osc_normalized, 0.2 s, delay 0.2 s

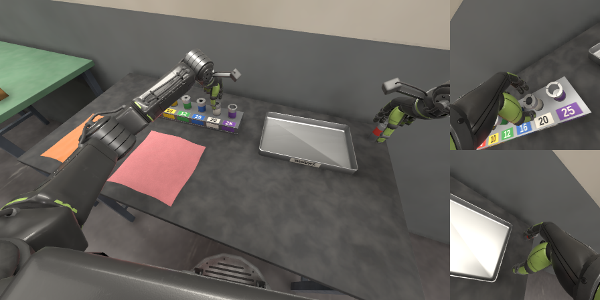R 547 -384 157, 0 0 -100, 96 -29 0, 77, tips 15 4 126, 23 95 127, 6 97 126, -10 40 65, -21 39 58. L 668 144 103, 2 0 -100, -100 4 -2, 50, tips 15 -14 125, 24 -79 126, 6 -79 126, -10 -41 59, -22 -40 53. Base. Head 10 52. Camera 99 11 542, 60 10 -79, 17 -99 0

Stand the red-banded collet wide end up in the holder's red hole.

[0.194, -0.190, -0.045, 0.000, 0.000, -0.147, -0.48, 0.000, 0.029, 0.002, -0.001, -0.053, 0.000, -0.005, -0.017, 0.003, 0.000, 0.000, 0.000, 0.000, 0.000, 0.000, -0.197, 0.172, 0.058, 0.000, 0.009, 0.042, -0.10, 0.000, 0.000, 0.000, 0.000, 0.000, 0.000, 0.000, 0.000, 0.000, 0.001, -0.001, 0.006, -0.003, 0.000, 0.007, 0.000, 0.000, 0.000, 0.000, 0.000]
